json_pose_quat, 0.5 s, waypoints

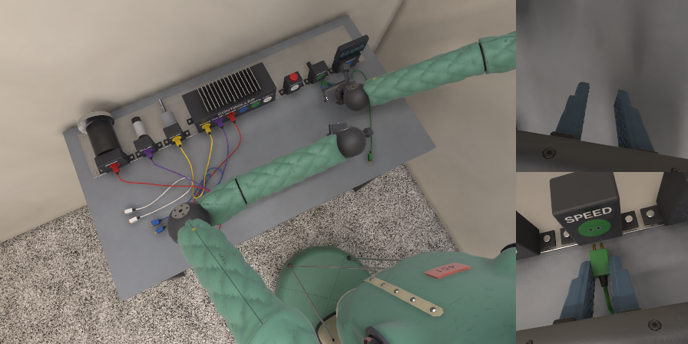R 777 -274 41, 68 -1 -73, -2 -100 -1, 17. L 570 -162 85, 36 -14 -92, -87 32 -38, 28. Base. Camera 320 256 1141, 24 -13 -96, -45 -89 1
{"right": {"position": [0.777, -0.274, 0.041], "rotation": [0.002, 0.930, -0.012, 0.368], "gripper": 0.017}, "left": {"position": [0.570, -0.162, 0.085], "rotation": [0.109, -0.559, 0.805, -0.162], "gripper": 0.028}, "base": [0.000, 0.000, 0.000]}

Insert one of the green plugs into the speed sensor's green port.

{"right": {"position": [0.787, -0.275, 0.044], "rotation": [0.005, 0.929, -0.006, 0.369], "gripper": 0.000}, "left": {"rotation": [0.109, -0.560, 0.805, -0.161]}}
